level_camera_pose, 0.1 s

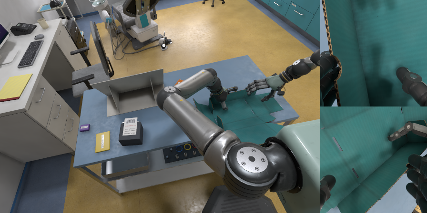R 438 783 643, -62 78 3, -77 -62 14, 101, tips 0 -64 144, 23 55 147, 0 55 147, -23 55 147. L 291 864 670, 44 89 13, -8 19 -98, 64, tips 0 42 145, 23 -40 147, 0 -40 147, -23 -40 147. Base. Camera 893, -10 78 61, 99 13 0
R610696411438578503423438514101t500500500i500500500m500500500r500500500 L573716417544589513492519402064t500500500i500500500m500500500r500500500 B500500500

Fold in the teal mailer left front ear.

R612691418444582508422444528096t500506501 L573721417544588517492522403071t500507502i500504500
